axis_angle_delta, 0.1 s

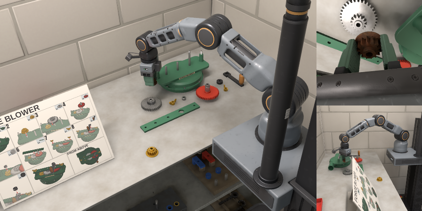R 618 187 124, 0 -1 -100, 67 -74 1, 38. Base. Camera -552 787 1015, 69 -37 -62, -52 -85 -7

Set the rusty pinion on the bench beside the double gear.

position: -2.3 3.9 -2.6; rotation: 0.05 -0.01 -1.00 7.0; gripper: 0.1
